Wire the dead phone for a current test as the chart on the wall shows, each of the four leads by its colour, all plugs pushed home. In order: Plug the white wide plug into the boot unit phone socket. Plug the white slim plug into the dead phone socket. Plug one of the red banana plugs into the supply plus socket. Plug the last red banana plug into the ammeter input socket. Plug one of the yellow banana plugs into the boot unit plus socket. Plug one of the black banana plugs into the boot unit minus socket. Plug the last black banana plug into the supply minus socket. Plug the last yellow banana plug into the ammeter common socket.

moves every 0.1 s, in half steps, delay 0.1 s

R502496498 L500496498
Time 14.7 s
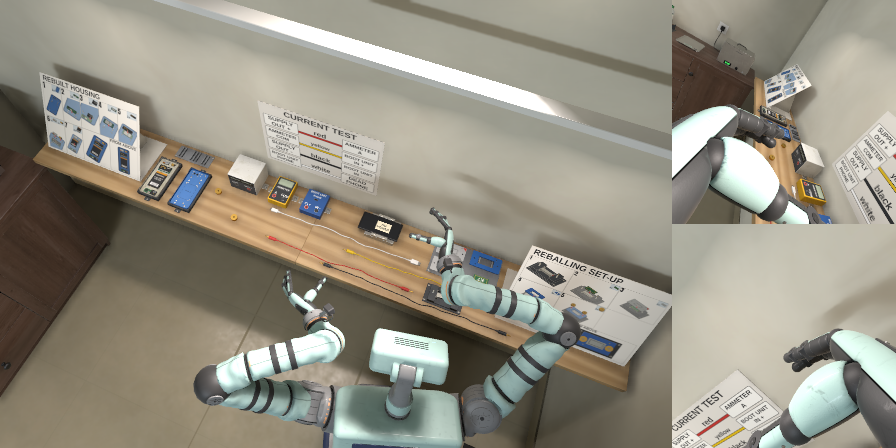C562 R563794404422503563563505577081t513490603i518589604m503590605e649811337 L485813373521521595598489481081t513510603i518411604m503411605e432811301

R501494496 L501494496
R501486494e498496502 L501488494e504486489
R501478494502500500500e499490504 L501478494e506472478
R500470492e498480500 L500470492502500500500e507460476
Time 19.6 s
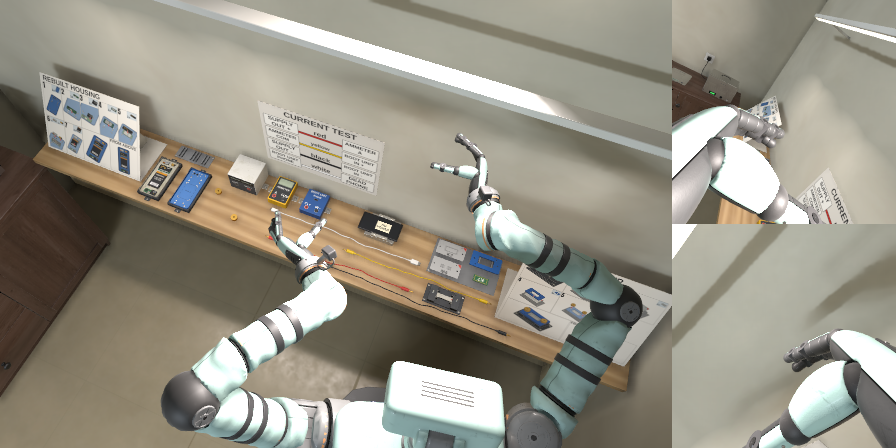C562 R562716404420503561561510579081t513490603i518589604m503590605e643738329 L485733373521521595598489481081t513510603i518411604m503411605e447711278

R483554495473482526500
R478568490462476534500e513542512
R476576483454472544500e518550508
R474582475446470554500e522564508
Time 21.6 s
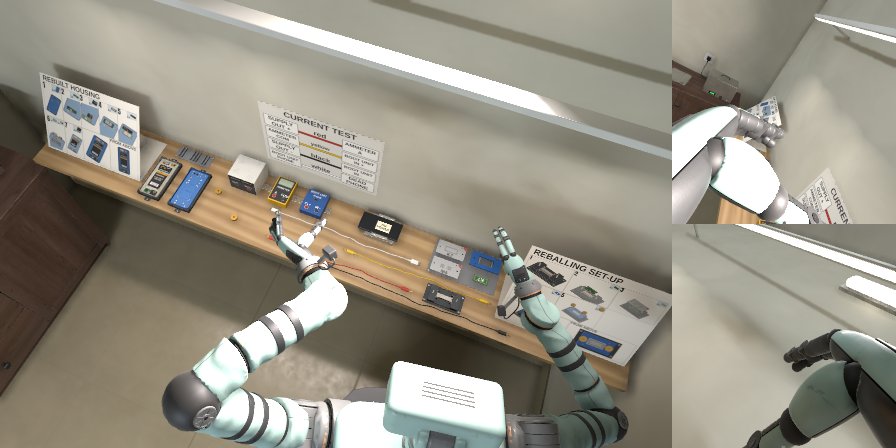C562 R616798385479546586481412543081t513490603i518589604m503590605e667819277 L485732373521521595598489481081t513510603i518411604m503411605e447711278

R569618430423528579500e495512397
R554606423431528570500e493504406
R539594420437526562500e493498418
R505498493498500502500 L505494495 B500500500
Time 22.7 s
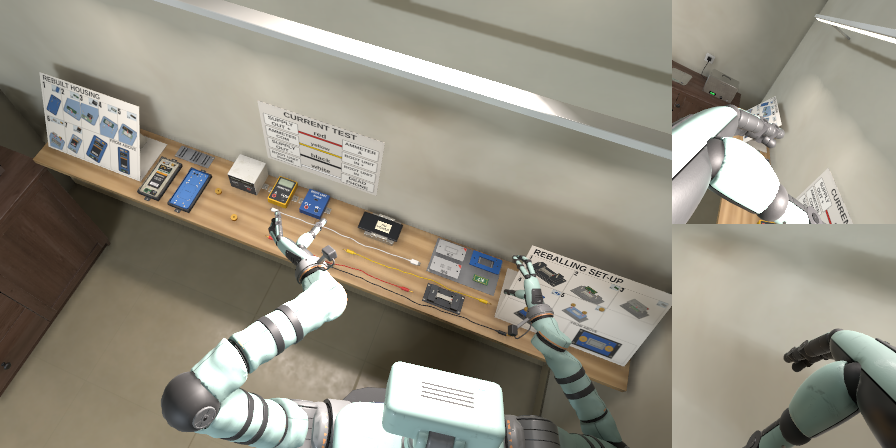C562 R624813376469564570516430570081t513490603i518589604m503590605e666820265 L485732372521521595598489481081t513510603i518411604m503411605e447711278

Ri496500500m501452473
Ri496500500m502459461
Rm502478465
Rm501493480
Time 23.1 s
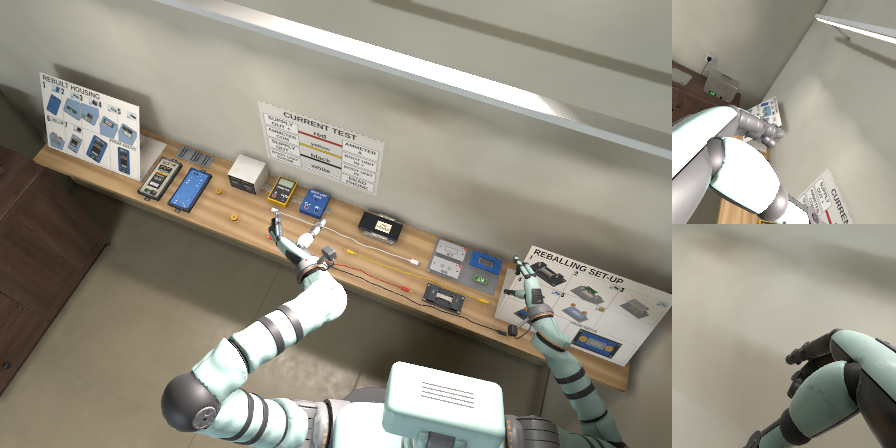C562 R624813376469564570516430570064t513490603i514589604m504543583e666820265 L485732372521521595598489481081t513510603i518411604m503411605e447711278

hold
hold
Rm500500499 L500498500
L498506500497502495500
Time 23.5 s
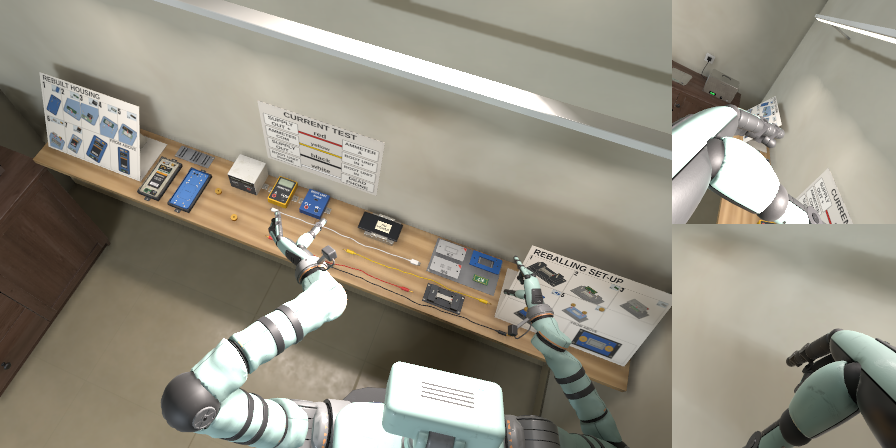C562 R624813376469564570516430570060t513490603i513588604m505536563e666820265 L485732372521521595598489481081t513510603i518411604m503411605e447711278

L496524503490502484500e487508505
L495544507484504471500e480512510
L495564507478504455500e468522515
L499580504471504441500e459532517
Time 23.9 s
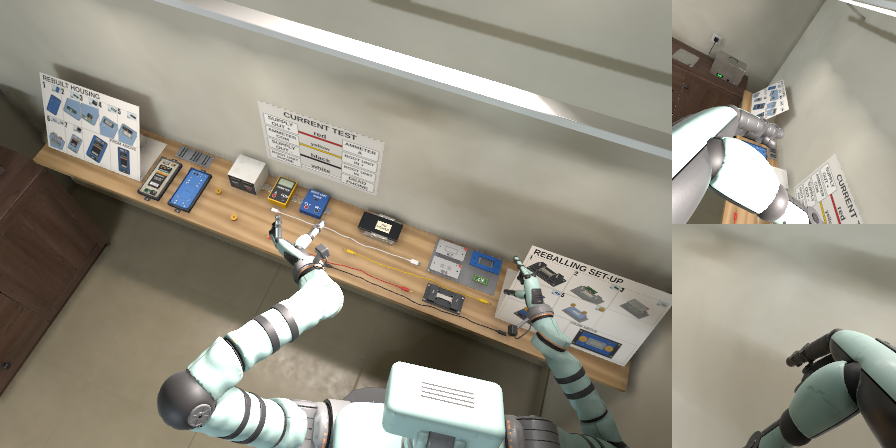C562 R624813376468564570516430570060t513489603i513588604m505537562e666820265 L485740374527525593594471481081t513510603i518411604m503411605e442714280

L504594499465504428500e451542518
L514598491461500412500e442550518
L527596482456494397500e439562519
L538584476451488383500e436574517
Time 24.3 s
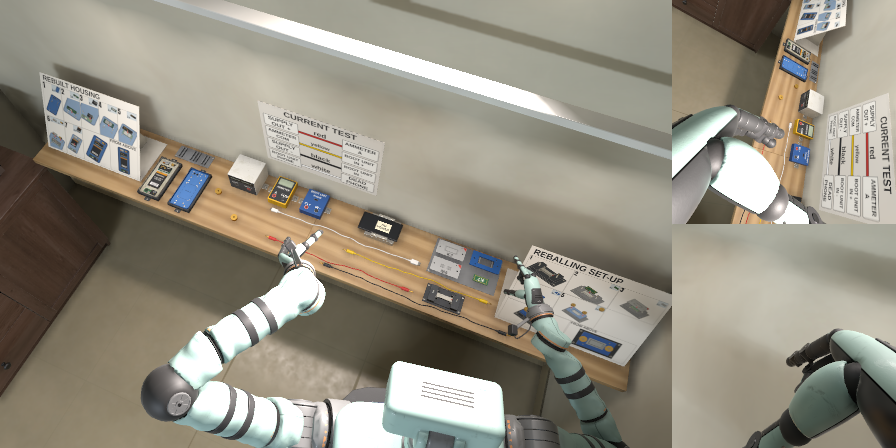C562 R624813376468564570516430570060t513489603i513588604m505537562e666820265 L487759373542528586566425492081t513510603i518411604m503410605e434721283

L543568473447480372500e435586511
L540544477441470363500e438594507
L530522486435460356500
L510506498431450353500
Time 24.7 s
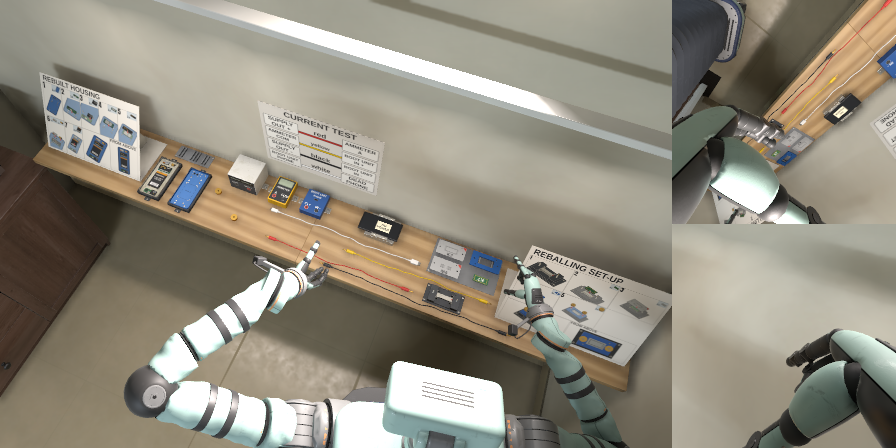C562 R624813376468564570516430570060t513489603i513588604m505537562e666820265 L497775368547514587460415535081t513510603i518411604m503410605e417744286

L482502514425442354500
L456508525421438357500
L433528532418434360500
L417554532415432365500
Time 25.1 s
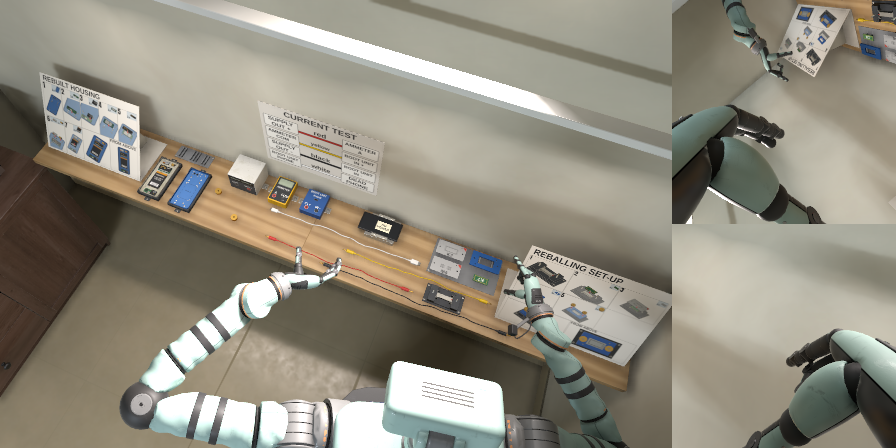C562 R624813376468564570516430570060t513489603i513588604m505537562e666820265 L490778373524528593404523518081t513510603i518411604m503410605e410770281

L413582524413432375500e499606457
L418606509415436385500
L431624492417440395500
L448626474420444408500e518576451
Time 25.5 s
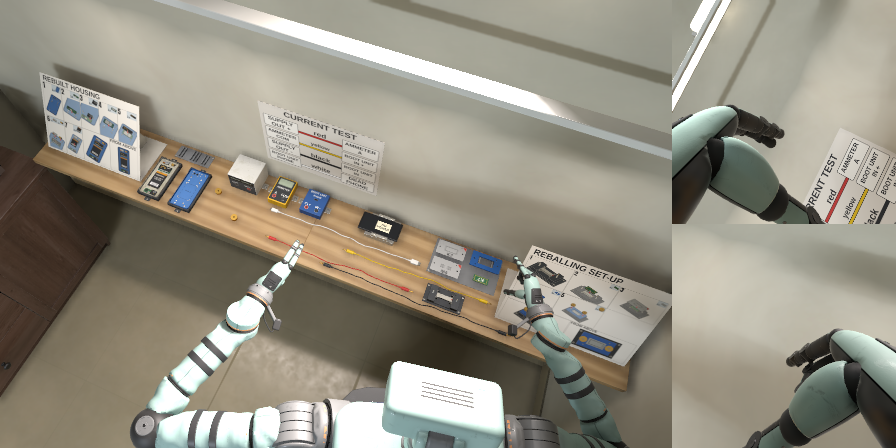C562 R624813376468564570516430570060t513489603i513588604m505537562e666820265 L474795376524561576459577451081t513510603i518411604m503410605e410788273

L468620462426452421500e521566455
L484610454435460432500e524556460
L497592454443466444500e524544466
L506572458454474456500e519534474
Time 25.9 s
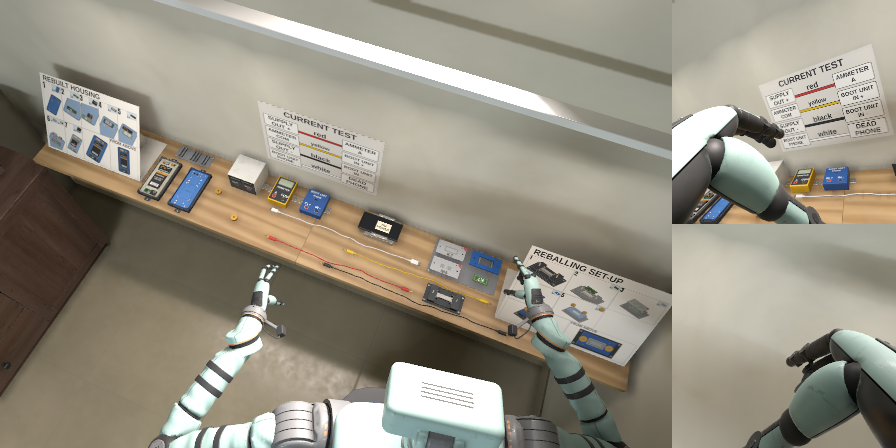C562 R624813376468564570516430570060t513489603i513588604m505537562e666820265 L466823368546574549527541413081t513510603i518411604m503410605e415803263

L509552465465482470500e514524481
L506530478478490482500e508514490
L504512491490496492500
L502502498
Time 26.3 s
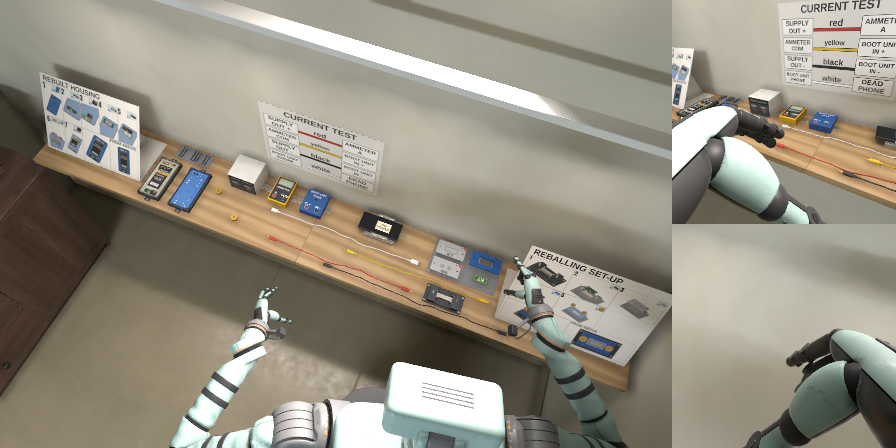C562 R624813376469564570516430570060t513489603i513588604m505537562e666820265 L468836360559572536547507412081t513510603i518411604m503410605e419809258

hold
hold
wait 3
L500496500
L500494500
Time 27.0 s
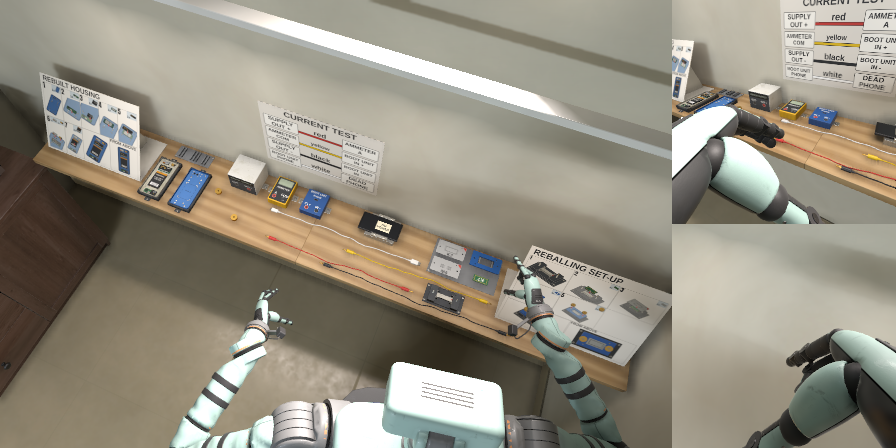C562 R624813376469564570516430570060t513489603i513588604m505537562e666820265 L468836360559573536547505412081t513510603i518411604m503410605e419809258

hold
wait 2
Lm500501500
Li498500500m500513500
Li497500500m500540488
